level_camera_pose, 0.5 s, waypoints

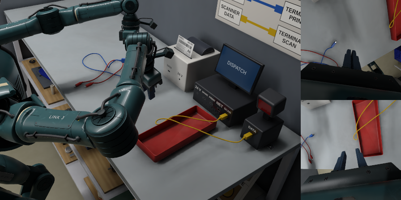R 8 575 796, 13 95 29, 62 15 -77, 30. L -55 611 1061, 3 97 -24, -11 -24 -96, 3. Base. Camera 754, 2 61 79, 100 -3 0
R502644449513595529562515423030 L486653515503597476489476404003 B500500500

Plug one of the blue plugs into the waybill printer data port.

R501642452512593535561521423035 L489647511514589456516454413000
